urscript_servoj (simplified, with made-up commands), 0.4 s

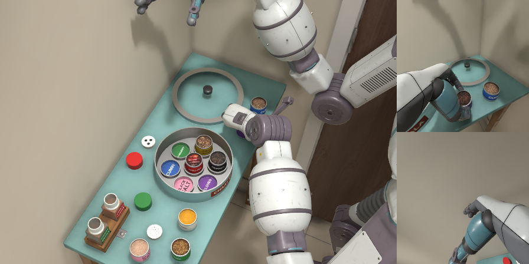R joints 32 1 3 125 48 -75 67, 655 -45 468, 18 98 -9, 98 -19 -12, 119, tips 21 -14 152, 30 130 154, 6 130 155. L joints 25 28 -55 122 11 -65 64, 451 -104 47, -7 -42 -90, -98 17 0, 28, tips 22 -25 153, 22 -91 155, 9 -54 93. Torso joints 554. Camera 261 769 1248, 21 -54 -81, -93 -36 0
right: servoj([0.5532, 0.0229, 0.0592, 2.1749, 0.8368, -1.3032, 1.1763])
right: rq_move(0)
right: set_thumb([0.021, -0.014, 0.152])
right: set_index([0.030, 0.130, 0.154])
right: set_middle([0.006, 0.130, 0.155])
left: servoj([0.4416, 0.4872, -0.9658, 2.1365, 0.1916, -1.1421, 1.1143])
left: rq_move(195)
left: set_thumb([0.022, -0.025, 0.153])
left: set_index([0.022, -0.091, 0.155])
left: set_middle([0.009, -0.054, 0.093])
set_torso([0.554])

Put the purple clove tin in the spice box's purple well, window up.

left: servoj([0.4421, 0.4872, -0.9655, 2.1378, 0.1922, -1.1436, 1.1144])
left: rq_move(230)
left: set_thumb([0.022, -0.037, 0.151])
left: set_index([0.024, -0.077, 0.153])
left: set_middle([0.009, -0.053, 0.089])
